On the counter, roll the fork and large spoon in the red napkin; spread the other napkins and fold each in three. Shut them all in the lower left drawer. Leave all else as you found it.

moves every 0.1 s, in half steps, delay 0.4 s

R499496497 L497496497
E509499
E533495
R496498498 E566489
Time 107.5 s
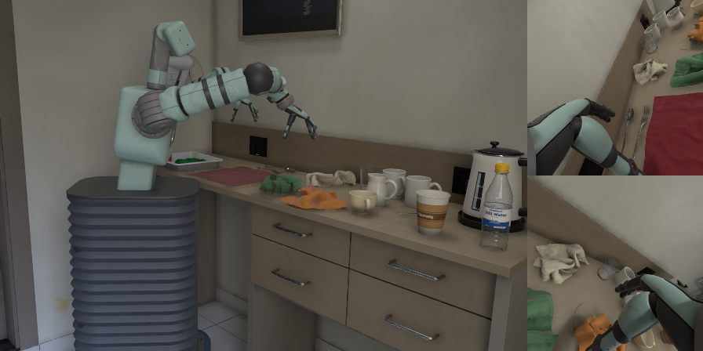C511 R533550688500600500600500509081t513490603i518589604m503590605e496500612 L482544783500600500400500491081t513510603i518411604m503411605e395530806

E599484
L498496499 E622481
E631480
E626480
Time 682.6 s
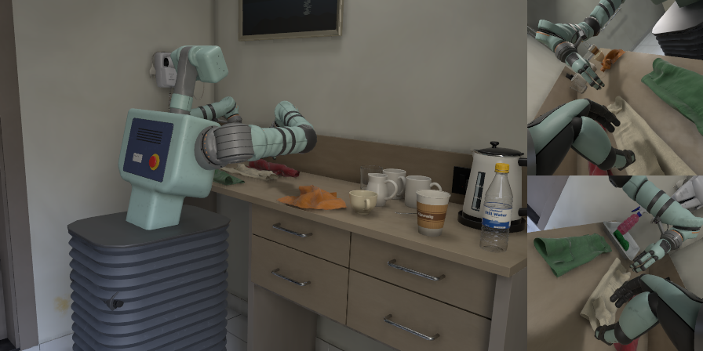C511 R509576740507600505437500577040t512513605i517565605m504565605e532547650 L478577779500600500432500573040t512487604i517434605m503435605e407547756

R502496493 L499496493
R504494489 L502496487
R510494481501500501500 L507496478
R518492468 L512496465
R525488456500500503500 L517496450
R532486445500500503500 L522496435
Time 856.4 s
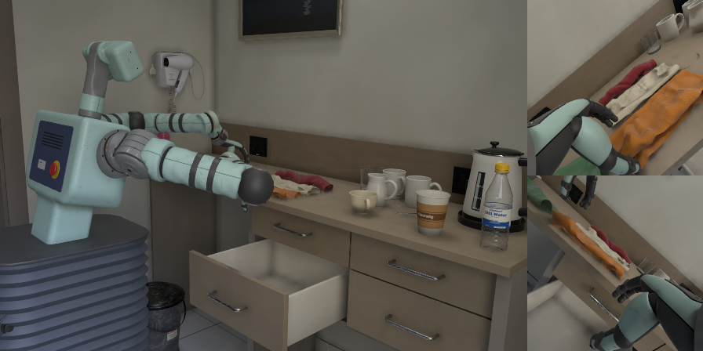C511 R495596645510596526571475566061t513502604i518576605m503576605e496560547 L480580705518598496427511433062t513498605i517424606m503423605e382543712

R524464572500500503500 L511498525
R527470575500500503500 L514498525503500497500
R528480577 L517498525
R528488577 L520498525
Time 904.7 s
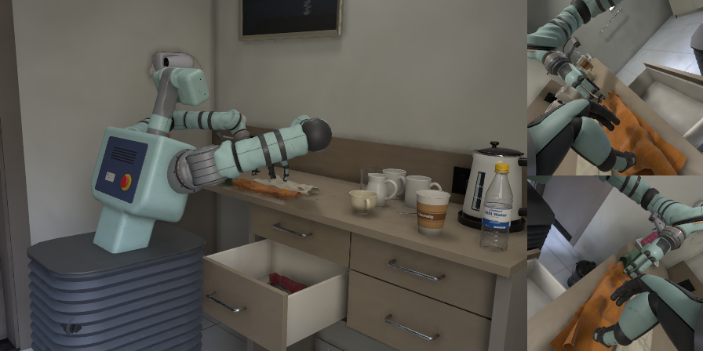C511 R516585679500600500431500572046t513510605i518568605m504569605e535536591 L489585706500600499430500571046t512490604i518431606m503431605e403543741

R499496499
hold
hold
hold
hold
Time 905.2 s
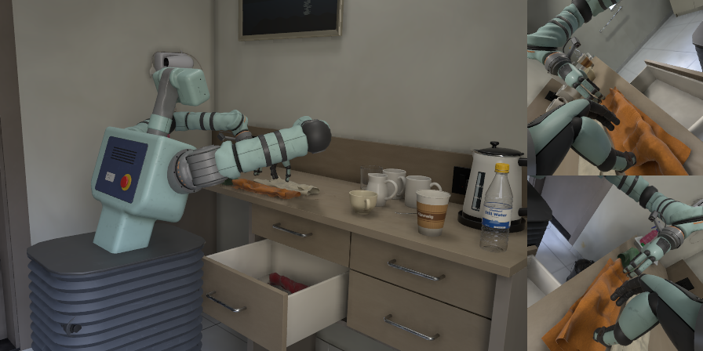C511 R518585681500600501431500573046t513510605i518568605m504569605e535538593 L491585708500600500430500571046t512490604i518431606m503431605e404544741

R497498497
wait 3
R497504500500498500500 L500506497500498500500
R497512503500496500500 L502514496
R498522504500494500500 L502522493500496500500
R497528505500492500500 L505526490500494500500
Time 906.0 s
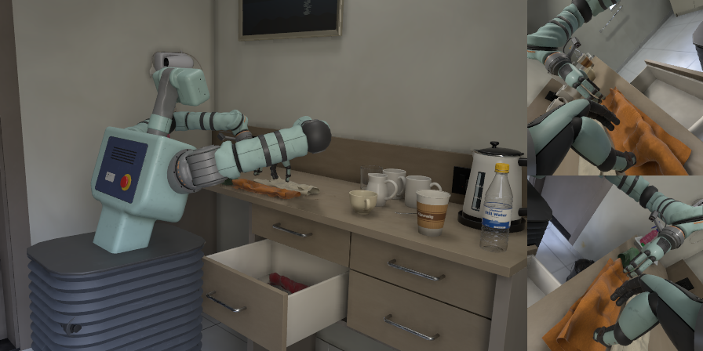C511 R518586681500600501431500573046t513510605i518568605m504569605e535538593 L491585708500600500430500571046t512490604i518431606m503431605e404544741

R497528505500492500500 L505528490500494500500
R496526504500494500500 L503528492500496500500
R496520501 L500522494501498499500
R499516499 L499514496
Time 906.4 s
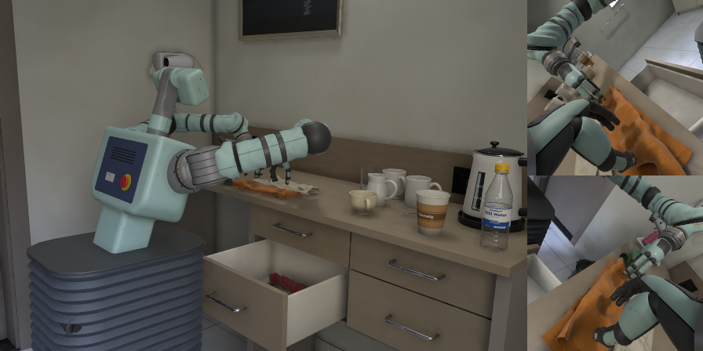C511 R517589682500600500429500571046t513510605i518568605m504569605e536540594 L491589707500600499428500570046t512490604i518431606m503431605e405546741

R499512499 L497512497
R499512499 L497512500
R499510499 L499510501
R497506500 L499506499
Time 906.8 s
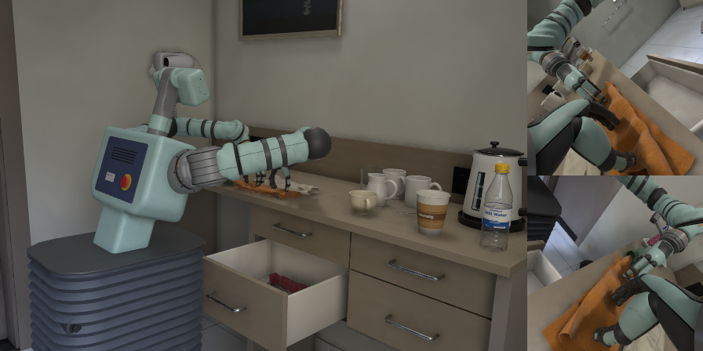C511 R517596683500600500426500567046t513510605i518568605m504569605e536544597 L492596706500600500426500568046t512490604i518431606m503431605e406549741

hold
Li500500499
hold
Lt501501501
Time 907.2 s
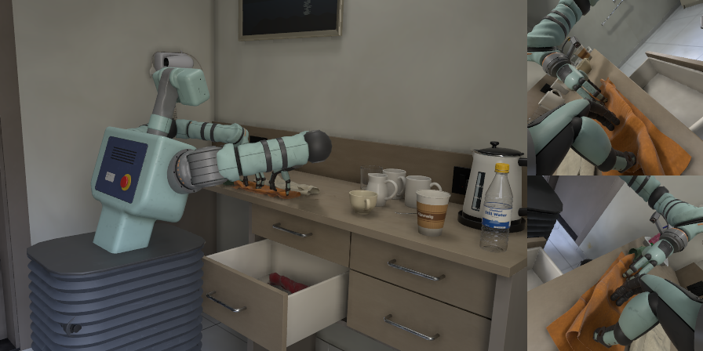C511 R517599683500600501426500567046t513510605i518568605m504569605e536545597 L492598706500600500426500568046t512490604i518431606m503431605e406550741

Rt500503500i500497500m500497500 Lt501497501i500503500m500503500
Rt500505500i500495500m500495500 Lt500495500i500505500m500505500
hold
Rt500505500i500495500m500495500 L500502500i500505500m500505500
Rt500505500i500495500m500495500 Lt501495500i500504500m500505500
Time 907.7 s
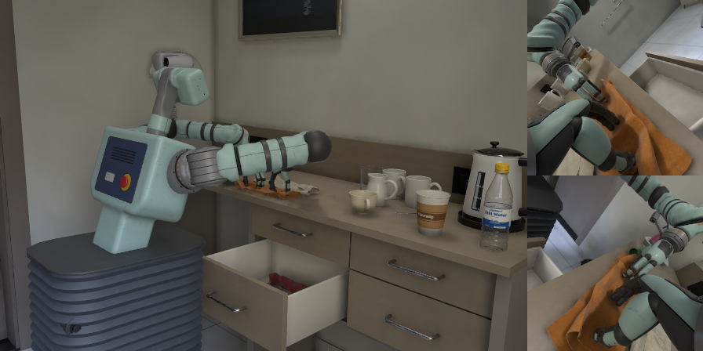C511 R517599683500600501426500567046t513509605i518568605m504569605e536545597 L492599706500600500426500568046t512490604i518432605m503432605e406550741

Ri500495500m500495500 Li500504500m500505500
Rt500505500i500494500m500495500 Lt500496500i500504500m500505500
Rt500505500i500494500m500495500 Lt500495500i500504500m500505500
Rt500505500i500493500m500495500 L497502500i500504500m500506500
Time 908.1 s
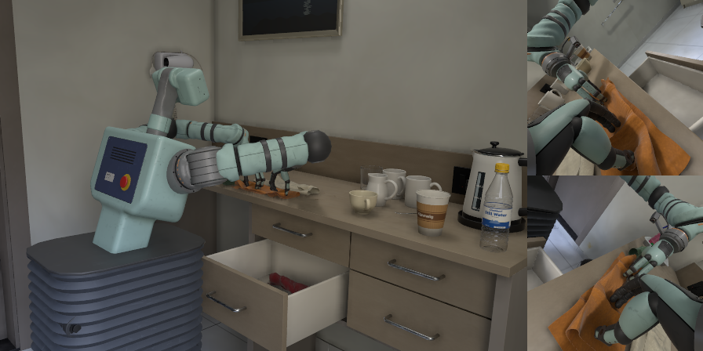C511 R517599683500600501426500567039t512513605i518564606m504564605e536545597 L492599706500600500426500568038t512487604i518437605m503436605e406550741

Rt500505500i500495499m500495500 Lt500496500i500504500m500501500
Rt500506500i500497499m500495500 Lt500495500i500504500
R500502497499500499500t500506500m500494500 Li500504500
Rt500506500m500496500 Lt500495500i500504500
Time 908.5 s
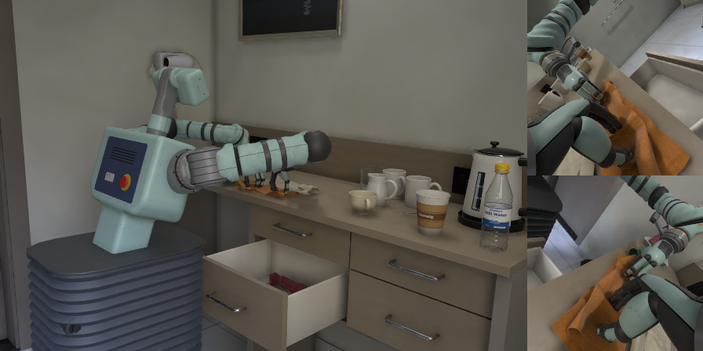C511 R517598683500600501426500567031t512516605i518562606m504558605e536545597 L493598705501600500426500568031t512483604i518441605m503438606e406550741

Rt500506499m500499499 Lt500495500i500504500
Rt500506499m500499499 Lt500495500i500505500m500501500
Rt500506499 Lt500495500i500505500
Lt500495500i500505500
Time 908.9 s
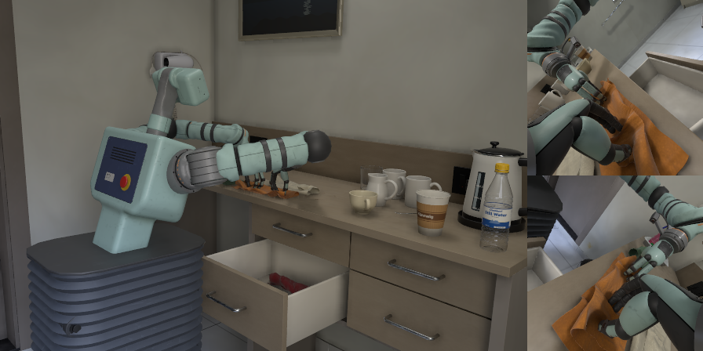C511 R517598683500600501426500567022t512522605i517559605m504556606e536545597 L492598706501600500426501568024t512478605i518446605m503437606e406550741

Rm500499500 Lt500495500i500506500
Rt500503500 Lt500494500i500507500
Lt500494499
Rt500503500 Lt500494500i500502499
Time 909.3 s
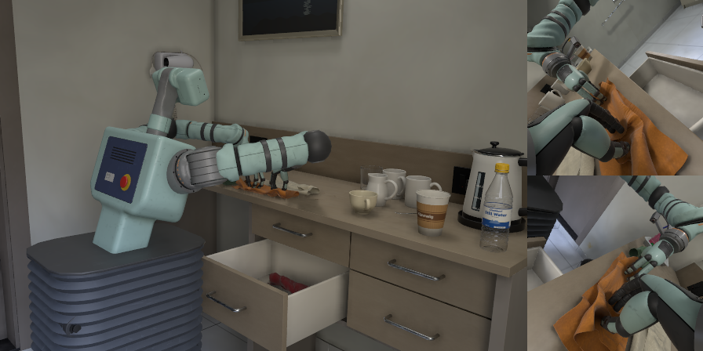C511 R517599683500600501426500567018t512527604i517559605m504557606e536545597 L492598706501600500426500568019t512475605i518450606m503437606e406550741

Rt500503500 Lt500494500
Rt500503500
Rt500503500 Lt500494500
Rt500503500 Lt500494499i500504499m500501500
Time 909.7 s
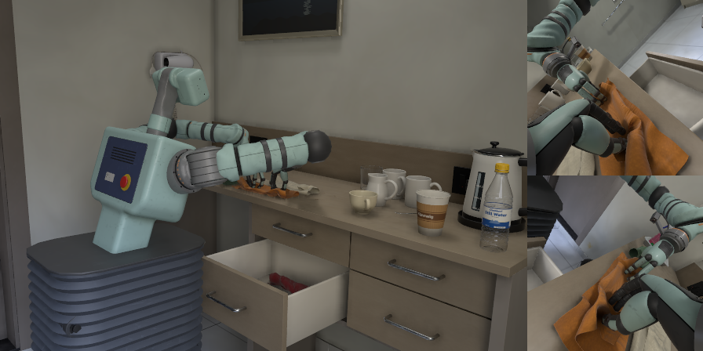C511 R517599683500600501426500567015t512530604i517559605m504557606e536545597 L493598705501600500426501567010t512468605i518453607m503437606e406550741

Rt500504500 Lt501493497i499508498m500503499
Rt500504500 Lt501488496i499512497m500507499
Rt500504500 Lt502488496i499513496
Rt500505500 Li499512496m500505499
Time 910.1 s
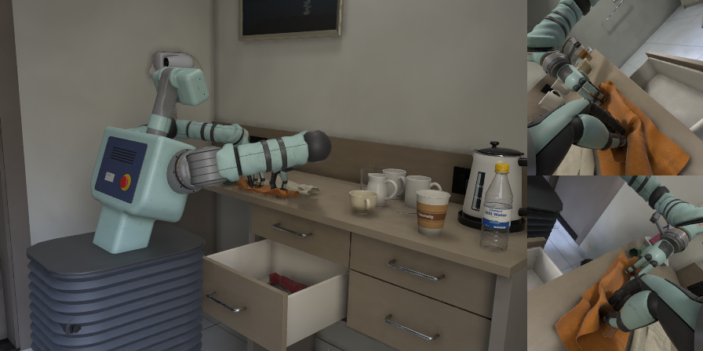C511 R517599683500600501426500567013t512533604i517559605m504557606e536545597 L493598705501600500426501567008t512464605i518451606m503437606e406550741

Rt500505500
Rt501504498i500497499m500497499 Lt503491497i498512496m500502500
Rt501509497i500493499m500494499 Lm500502500
Rt502511495i500491498m500493498
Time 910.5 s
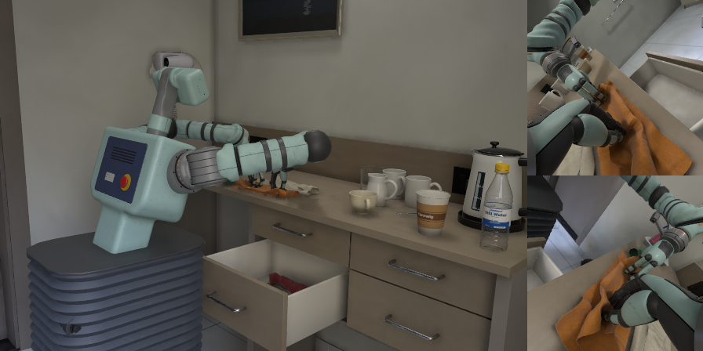C511 R517598683500600501426500567009t512536605i518559605m504558606e536545597 L493598705501600500426501567000t511457603i519454606m503444605e406550741

Rt501509497 L500502500i499512496
R500500500 Lt504490496i499513495
R499500501 L499502499m500501500
R497500500 L500502497
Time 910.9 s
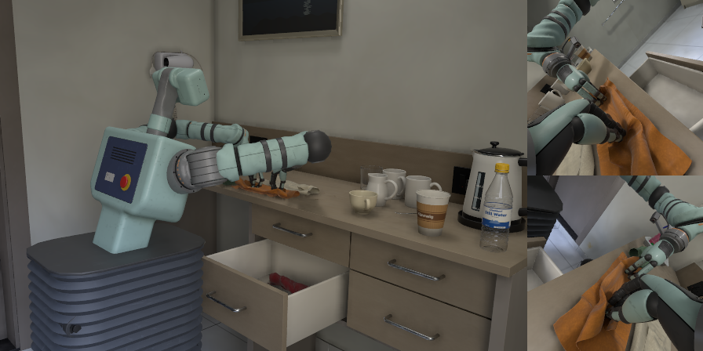C511 R517599683500600500426500567002t513542604i518557605m503557605e536545597 L493598705501600500426501567000t510457603i518455606m503446604e406550741

R497500500t501507497i500493499m500495499 Lt504491497
R499500501e498498507 L500502497i499511496
R497500503e498498510
Rt501509497m500495499e500504508 L501502499
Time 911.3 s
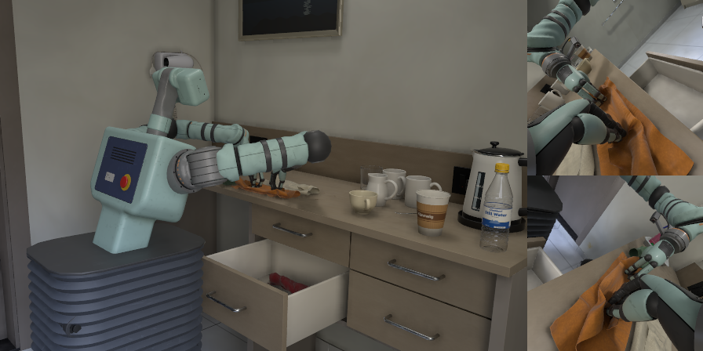C511 R516599684500600500426500567000t513543603i518556605m503555605e536545597 L493599705500600500426500567000t509456603i518457606m503446604e407550741

R497500500 L500500497
R497500500 L500500497
R496500501t501510496i499494498 L500500497m500501500
R496500501 L502500496
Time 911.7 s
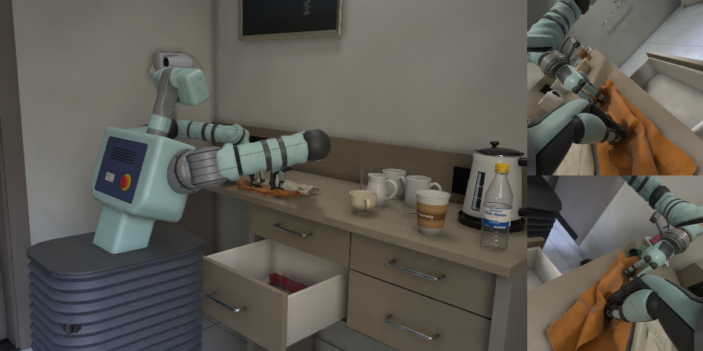C511 R516599684500600500426500567000t513542604i518554605m503553605e536545598 L494599705500600500426500567000t509456603i518459605m503447604e407550741

R496500501 L502500496
L502500496
R497500500
R496500501 L500500497
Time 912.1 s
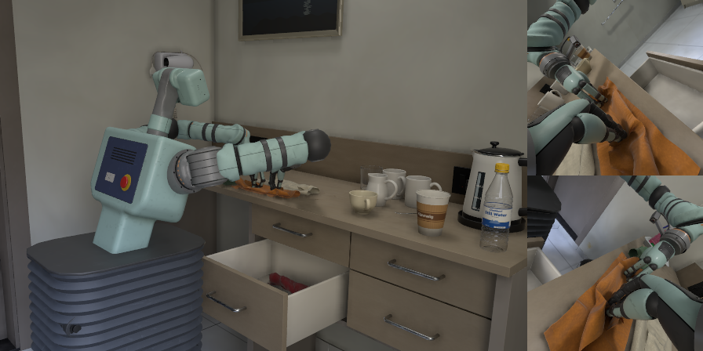C511 R515599685500600500426500567000t512542604i518554605m503552605e536545598 L494599704500600500426500568000t509456603i518460605m503447604e408550741

R496500501 L502500496
hold
R497500500 L500500497
hold
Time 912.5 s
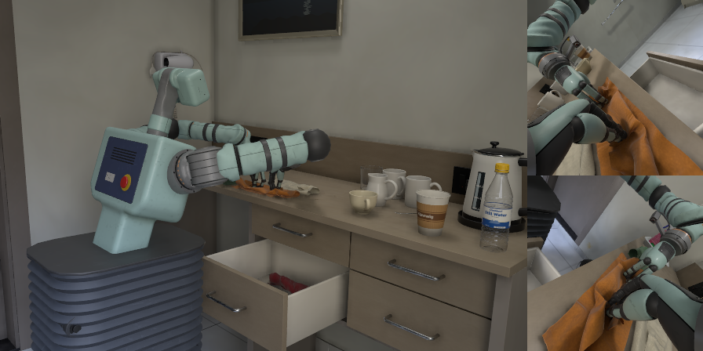C511 R515599685500600500426500567000t512542604i518554605m503552605e536545599 L494599704500600500426500568000t509457603i518460605m503448604e409550741

hold
hold
hold
hold
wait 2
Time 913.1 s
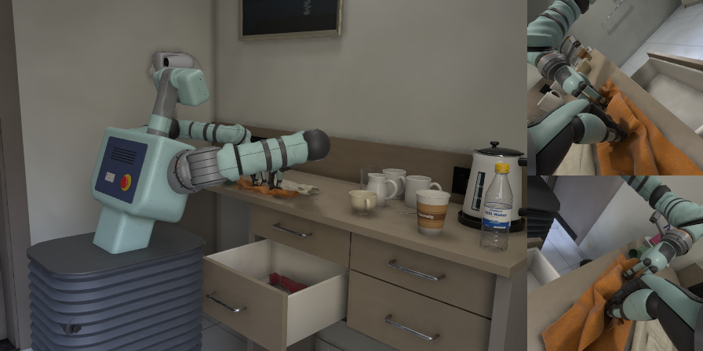C511 R515599685500600500426500567000t512542604i518554605m503552605e536545599 L495599703500600500426500567000t509457603i518460605m503448604e409550741

R499496499 L499496499
R499492499t502515494i500491497m501495498 L499492499t505486494i498511495m500502499
R499488499t503516493i500490497m501494498 L499488499t505485493i498512494
R497484500t503517493i499489497 L497482497t505485493i498512494m500503498e504490496
R496480498 L497480497m500503499e504488496
R497476497 L497478497
R497476497 L496474498
R497472497 L496472498
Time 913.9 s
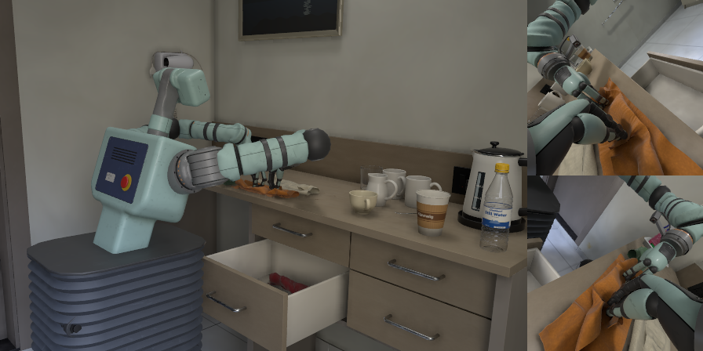C511 R515597685500600500426500567000t513542604i518554605m504552605e536543599 L495597703500600500426500568000t510454602i518462604m503447604e409549740

R495470497 L496472496t506488495i500508497
R495470497 L495470494t506491495
R496474496 L496474496t505499499i500504499m501501500
R497482497 L497482497t503506502i499499500m500498501
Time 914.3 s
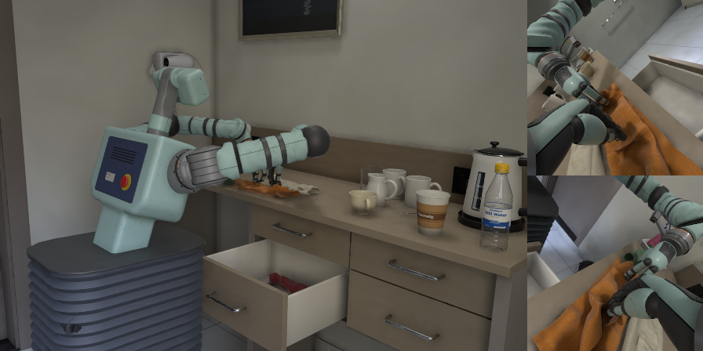C511 R514592685500600500426500567000t512542604i517554605m504552605e535541599 L495592703500600500426500568000t509454602i517462604m503447604e408546740

R497490497 L499490499i499499499m500499500
Li500499499m500499500
Lt503501501
Lt503500500i501499499
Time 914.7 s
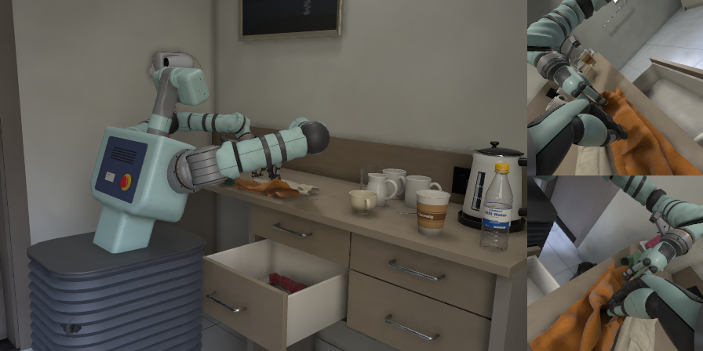C511 R514587685500600500426500567000t512542604i517554605m504552605e535539598 L494587703500600500426500567000t510456602i518461604m503447604e408544740

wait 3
L497498497i501498500
Li501498500
Lt502500500i501498500
Li501498500
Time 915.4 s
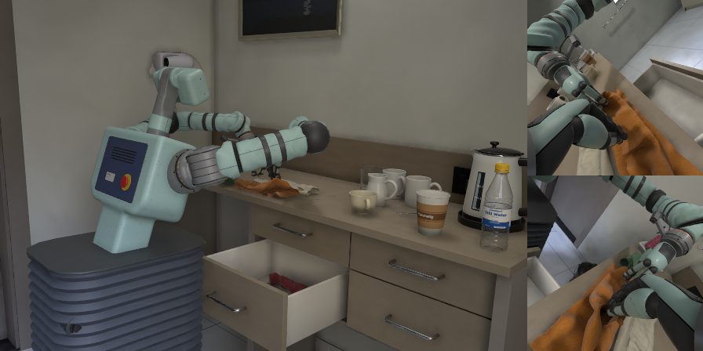C511 R514586684500600500426500567000t512542604i517554605m504552605e535539598 L494587703500600500426500568000t509459603i518462604m503446605e408543740

Li501498500
R499498499 L499498499t502503501i501496500m500499500
R500500500 L500500500t502514503i502487503m500494501
R500504500 L499502501t502524503i502473503m500488501
R500508500 L498506504t502526501i502474501m500488500
R500508500e500504508 L500510506t501520500i500480499
R500510500e500504508 L500512506t501512499i499489498m500496500
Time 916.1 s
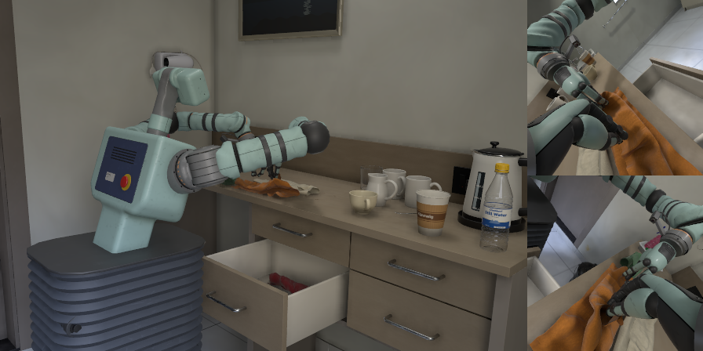C511 R514587685500600500426500567000t512542604i517554605m504552605e535539598 L494587702500600500426500568000t509460603i519462604m503446605e408544740

R501510501 L498510507i498494499
R503510500 L498510507
R503510500 L498510507i498499500
R501512499 L500510506t501500500
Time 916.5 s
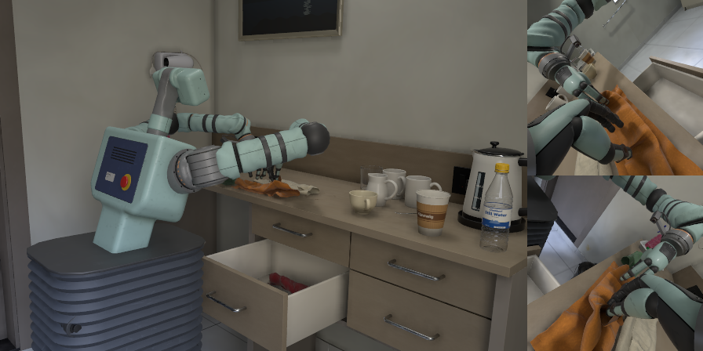C511 R514589685500600500426500567000t512542604i517554605m504552605e535540598 L494589704500600500426500568035t511484605i521438606m503434605e408545740

R500510500 L500510506
R500508500 L498510504
R500508500 L500510503
R500508500 L500508503
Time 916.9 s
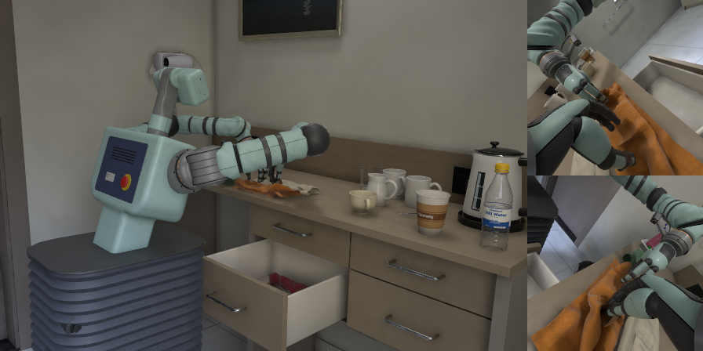C511 R515592685500600500426500567000t512542604i517554605m504552605e535541599 L494592705500600500426500568044t512489605i519432605m503432605e408547740

R500508500 L499508501
R500508500 L499510501
R500508500 L499510501
R500506500 L500506503
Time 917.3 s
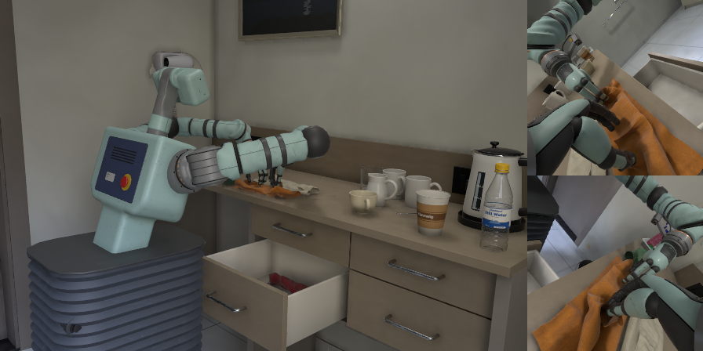C511 R515594686500600500426500567000t512542604i517554605m504552605e535543599 L495595707500600500426500567044t512489605i518432606m503432605e408548741

R500504500 L500504503
R497502500 L499502501
R497500500 L497500500
hold
